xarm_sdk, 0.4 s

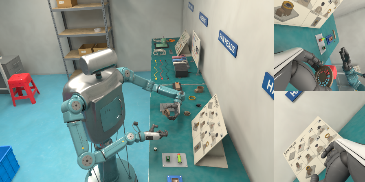R 472 90 164, 9 99 -5, 99 -10 -9, 31, tips 16 15 107, 16 78 107, 6 43 74. L 420 281 140, -44 -88 16, -65 44 62, 53, tips 14 -11 124, 23 -79 125, 7 -79 126. Base. Camera 952 -842 1045, -50 71 -50, 84 54 -7
right.set_servo_cartesian([472.2, 89.7, 164.3, -118.3, -84.0, 22.8])
right.set_gripper_position(271)
right.move_thumb(15.7, 15.2, 107.1)
right.move_index(16.0, 78.3, 107.3)
right.move_middle(6.3, 43.4, 74.4)
left.set_servo_cartesian([420.1, 281.5, 139.8, 75.1, -50.3, -14.8])
left.set_gripper_position(472)
left.move_thumb(14.3, -10.8, 124.4)
left.move_index(23.2, -78.8, 125.4)
left.move_middle(7.0, -79.4, 125.5)
base.move(0.0, 0.0, 0.0)

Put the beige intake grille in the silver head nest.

right.set_servo_cartesian([468.3, 111.4, 154.5, -118.9, -84.0, 23.3])
right.set_gripper_position(272)
right.move_thumb(15.6, 15.2, 106.9)
right.move_index(15.8, 78.5, 107.0)
right.move_middle(6.3, 43.4, 74.5)
left.set_servo_cartesian([438.9, 243.4, 152.8, 59.7, -38.4, 3.9])
left.set_gripper_position(339)
left.move_thumb(15.4, -28.4, 122.5)
left.move_index(22.2, -70.6, 124.4)
left.move_middle(7.1, -71.5, 123.9)
base.move(-0.1, 0.1, 0.0)
